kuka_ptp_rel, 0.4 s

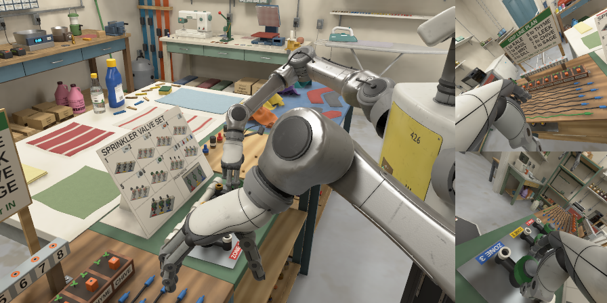R joints 56 87 -84 104 -50 39 105, 492 -326 905, 0 -1 -100, 25 97 -1, 49, tips 13 18 134, 26 84 135, 6 83 135, -12 47 60. L joints 56 86 -32 133 75 -84 61, 560 333 1179, 0 0 -100, -100 0 0, 104, tips 9 10 133, 25 -112 135, 7 -113 135, -11 -113 131. Torso joints 735. Base. Camera 560 716 1567, -4 -89 -46, -100 4 1

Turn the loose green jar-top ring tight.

R: PTP_REL {A1 2.24, A2 2.27, A3 -3.59, A4 3.78, A5 -6.76, A6 -9.18, A7 16.57}
R: GRIP(51.1)
R: SET_thumb({thumb_x -2.1, thumb_y -33.4, thumb_z 8.1})
R: SET_index({index_x 1.3, index_y 18.0, index_z 3.0})
R: SET_middle({middle_x -0.3, middle_y 16.0, middle_z 5.1})
